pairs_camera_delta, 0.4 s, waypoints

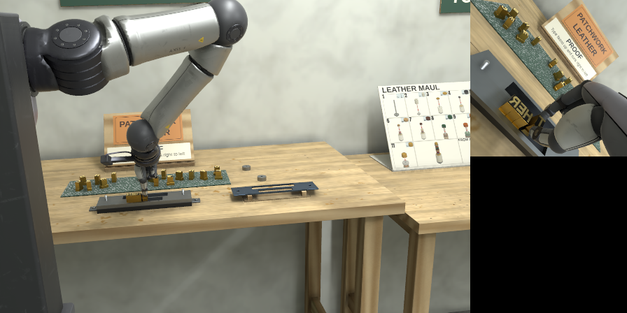R -221 81 1149, 0 92 39, -14 -39 91, 5, tips 13 26 104, 14 50 106, 6 38 53, -8 36 46. Base. Camera 435, -3 -96 -28

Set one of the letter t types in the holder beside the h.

position x=+0 y=+4 z=-1 rotation rx=-2.1 ry=+0.3 rz=+0.0 grip=-5 thumb thumb_x=+1 thumb_y=+11 thumb_z=-3 index index_x=+1 index_y=-10 index_z=-4 middle middle_x=+0 middle_y=+0 middle_z=+0 ring ring_x=+0 ring_y=-1 ring_z=+1
